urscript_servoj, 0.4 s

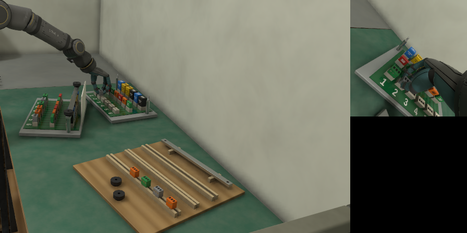R joints -27 50 -7 72 -17 21 32, 636 219 49, 5 2 -100, 99 10 5, 8, tips 12 28 104, 21 50 105, 1 49 104. Torso joints 503. Base. Camera 196 -1181 590, 46 80 -39, 89 -45 11
servoj([-0.4646, 0.8801, -0.1176, 1.2520, -0.2914, 0.3602, 0.5658])
rq_move(228)
set_thumb([0.012, 0.028, 0.104])
set_index([0.021, 0.050, 0.105])
set_middle([0.001, 0.049, 0.104])
set_torso([0.503])
set_base([0.000, 0.000, 0.0000])

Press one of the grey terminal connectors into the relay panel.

servoj([-0.4615, 0.8737, -0.1141, 1.2560, -0.2895, 0.3736, 0.5600])
rq_move(255)
set_thumb([0.017, 0.060, 0.088])
set_index([0.018, 0.035, 0.098])
set_middle([0.004, 0.035, 0.097])
set_torso([0.502])
set_base([0.000, 0.000, -0.0001])
